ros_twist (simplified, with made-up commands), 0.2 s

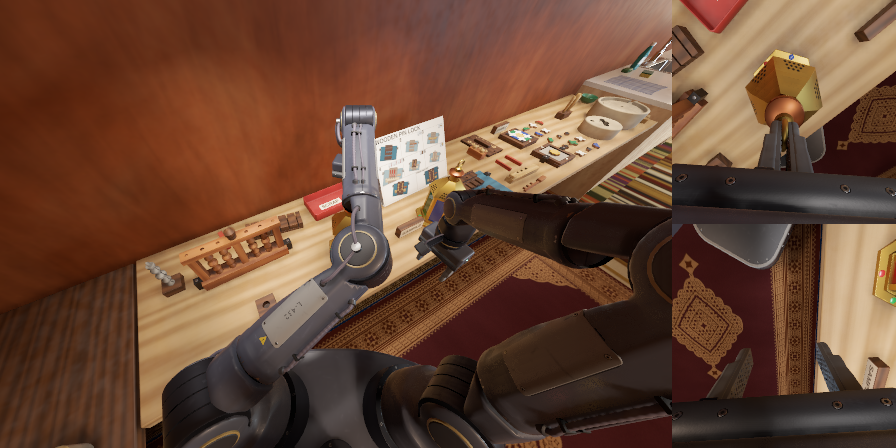R 358 -257 225, 0 0 -100, 83 55 0, 68. L 556 -50 297, 0 0 -100, -29 -96 0, 5. Base. Head 0 50. Camera 49 -1 768, 64 0 -77, 0 -100 0

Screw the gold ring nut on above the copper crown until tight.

right_twist: {linear: {x: 0.000, y: 0.000, z: 0.000}, angular: {x: 0.00, y: 0.00, z: 0.00}}
right_gripper: {position: 0.068}
left_twist: {linear: {x: -0.001, y: -0.002, z: -0.019}, angular: {x: 0.00, y: 0.00, z: 0.00}}
left_gripper: {position: 0.000}
cmd_vel: {linear: {x: 0.000, y: 0.000}, angular: {z: 0.00}}
head: {pan: 0.00, tilt: 0.00}
